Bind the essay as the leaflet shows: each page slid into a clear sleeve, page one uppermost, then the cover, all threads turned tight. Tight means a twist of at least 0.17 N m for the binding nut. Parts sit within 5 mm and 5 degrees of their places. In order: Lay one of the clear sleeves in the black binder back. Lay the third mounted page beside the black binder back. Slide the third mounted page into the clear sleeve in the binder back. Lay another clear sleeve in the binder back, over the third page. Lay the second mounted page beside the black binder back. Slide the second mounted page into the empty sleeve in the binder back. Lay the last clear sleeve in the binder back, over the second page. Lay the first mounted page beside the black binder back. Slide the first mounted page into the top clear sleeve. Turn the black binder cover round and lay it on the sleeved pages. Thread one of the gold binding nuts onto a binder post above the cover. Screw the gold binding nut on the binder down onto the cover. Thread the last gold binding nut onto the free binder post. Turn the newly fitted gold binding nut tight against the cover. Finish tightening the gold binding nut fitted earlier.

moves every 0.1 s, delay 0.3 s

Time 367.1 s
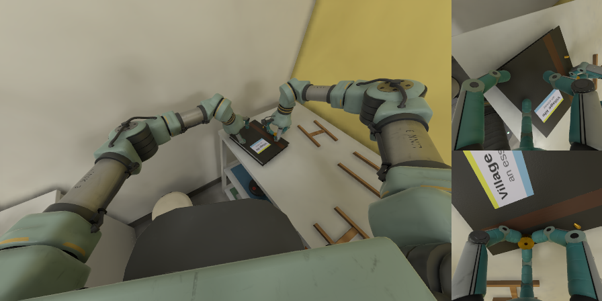C551 R564628382500600500518500598020t500482633i515509633m485509633e596544324 L521622380542585533566447553063t500540646i535480647m466480647e442567316 E492551

R500497499501568500500t500516491i482489487m518488486 Lm497493501
R500497499501570500500
R500497498500571499500m516488487
R500498498500571500500t500516490m517488486
R500498498500571500500
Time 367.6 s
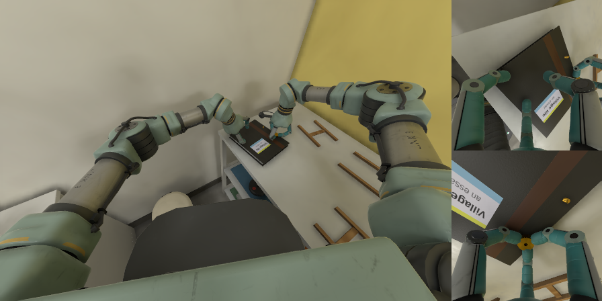C551 R564629382500600500574500567017t500482631i513508630m487509630e596546323 L521622380542585533566447553063t500540646i534480647m466480647e442567316 E492551

R500498498501571499500
R499498498500571499500 Lm497493501
R499498498500571499500i483489485m516487485
R499498498500571500500
R498498498501571500500 Li502495501
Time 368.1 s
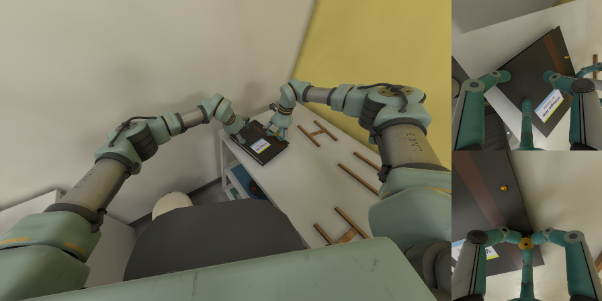C551 R564629381500600500597500475017t500483631i513508631m487509631e598547323 L521622380542585533566447553063t500540646i534480647m466480647e442567316 E492551

R498498498501571500500
R498498498500571499500
R498498498500571500500e496504503
R498498499500572500500
R498498499500568500500
